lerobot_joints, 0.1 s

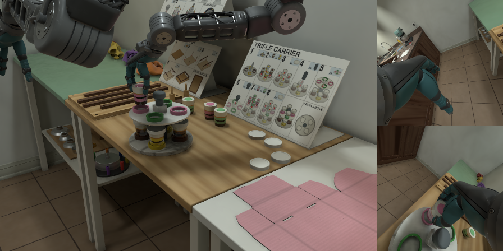R joints 2 23 -38 101 -13 -68 61, 458 -157 182, 0 0 -100, 96 -26 0, 40, tips 15 19 124, 24 73 125, 6 74 125, -10 43 56. L joints 28 15 -32 82 9 -66 31, 632 148 282, 0 0 -100, -100 0 0, 96, tips 15 12 123, 21 -106 124, 4 -106 125, -13 -107 122. Torso joints 768. Base. Camera -246 750 551, 46 -79 -40, -87 -50 -1
{"right_j1.pos": 1.8, "right_j2.pos": 22.5, "right_j3.pos": -37.5, "right_j4.pos": 101.2, "right_j5.pos": -13.0, "right_j6.pos": -68.2, "right_j7.pos": 60.7, "right_grip.pos": 42, "right_thumb_x.pos": 15.4, "right_thumb_y.pos": 18.6, "right_thumb_z.pos": 124.1, "right_index_x.pos": 23.8, "right_index_y.pos": 72.9, "right_index_z.pos": 125.3, "right_middle_x.pos": 6.2, "right_middle_y.pos": 74.2, "right_middle_z.pos": 125.3, "right_ring_x.pos": -9.8, "right_ring_y.pos": 42.6, "right_ring_z.pos": 56.2, "left_j1.pos": 27.9, "left_j2.pos": 15.2, "left_j3.pos": -32.1, "left_j4.pos": 81.6, "left_j5.pos": 8.6, "left_j6.pos": -66.0, "left_j7.pos": 30.9, "left_grip.pos": 100, "left_thumb_x.pos": 15.0, "left_thumb_y.pos": 12.0, "left_thumb_z.pos": 123.1, "left_index_x.pos": 21.1, "left_index_y.pos": -105.6, "left_index_z.pos": 124.2, "left_middle_x.pos": 4.0, "left_middle_y.pos": -106.2, "left_middle_z.pos": 125.3, "left_ring_x.pos": -12.6, "left_ring_y.pos": -106.9, "left_ring_z.pos": 121.5, "t1.pos": 767.7, "forward.pos": 0.0, "left.pos": 0.0, "turn_left.pos": 0.0}

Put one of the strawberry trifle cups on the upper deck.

{"right_j1.pos": 1.7, "right_j2.pos": 21.9, "right_j3.pos": -37.8, "right_j4.pos": 98.9, "right_j5.pos": -13.9, "right_j6.pos": -66.2, "right_j7.pos": 61.4, "right_grip.pos": 27, "right_thumb_x.pos": 16.7, "right_thumb_y.pos": 39.1, "right_thumb_z.pos": 119.9, "right_index_x.pos": 22.5, "right_index_y.pos": 62.7, "right_index_z.pos": 123.5, "right_middle_x.pos": 5.8, "right_middle_y.pos": 63.7, "right_middle_z.pos": 122.2, "right_ring_x.pos": -9.8, "right_ring_y.pos": 41.8, "right_ring_z.pos": 56.6, "left_j1.pos": 28.0, "left_j2.pos": 15.2, "left_j3.pos": -32.1, "left_j4.pos": 81.6, "left_j5.pos": 8.6, "left_j6.pos": -66.0, "left_j7.pos": 30.9, "left_grip.pos": 100, "left_thumb_x.pos": 15.0, "left_thumb_y.pos": 11.9, "left_thumb_z.pos": 123.1, "left_index_x.pos": 21.1, "left_index_y.pos": -105.6, "left_index_z.pos": 124.2, "left_middle_x.pos": 4.0, "left_middle_y.pos": -106.2, "left_middle_z.pos": 125.3, "left_ring_x.pos": -12.6, "left_ring_y.pos": -106.9, "left_ring_z.pos": 121.5, "t1.pos": 767.7, "forward.pos": -0.1, "left.pos": 0.0, "turn_left.pos": 0.0}
